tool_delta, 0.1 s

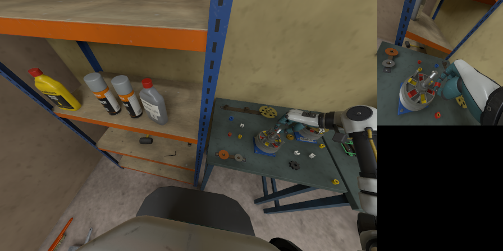R 413 474 345, -24 96 13, -69 -26 67, 4, tips 15 31 124, 16 55 125, 7 45 63, -10 43 56, -22 42 51. Base. Head 9 51. Camera 604, -1 79 61, 100 1 0

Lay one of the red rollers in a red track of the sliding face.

R501489523500500499496t501511496i502489496m500499500r500501500l500500500 B500500500
